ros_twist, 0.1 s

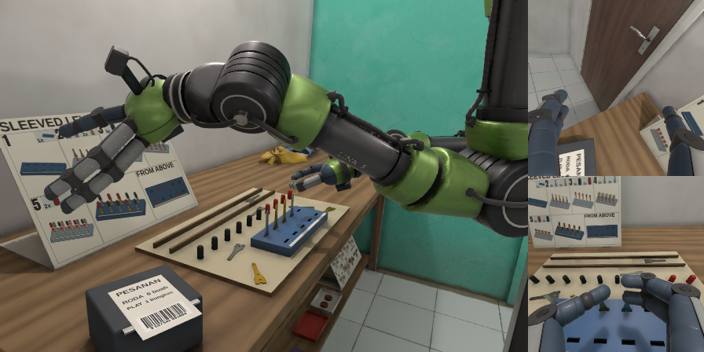R 431 -27 117, 91 5 -42, 7 -100 4, 13, tips 0 -15 129, 12 15 131, -12 14 131. L 509 473 261, 65 57 -50, 75 -58 32, 126, tips 0 75 145, 12 -74 147, -12 -74 147. Base. Camera 109 739 364, 44 -86 -27, -88 -47 4

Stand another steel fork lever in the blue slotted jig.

right_twist: {linear: {x: 0.044, y: -0.119, z: -0.009}, angular: {x: -0.12, y: 0.92, z: -0.05}}
right_gripper: {position: 0.013}
right_thumb: {thumb_x: 0.000, thumb_y: 0.000, thumb_z: 0.000}
right_index: {index_x: 0.000, index_y: 0.000, index_z: 0.000}
right_middle: {middle_x: 0.000, middle_y: 0.000, middle_z: 0.000}
left_twist: {linear: {x: 0.000, y: 0.000, z: 0.000}, angular: {x: 0.00, y: 0.00, z: 0.00}}
left_gripper: {position: 0.126}
left_thumb: {thumb_x: 0.000, thumb_y: 0.000, thumb_z: 0.000}
left_index: {index_x: 0.000, index_y: 0.000, index_z: 0.000}
left_middle: {middle_x: 0.000, middle_y: 0.000, middle_z: 0.000}
cmd_vel: {linear: {x: 0.000, y: 0.000}, angular: {z: 0.00}}
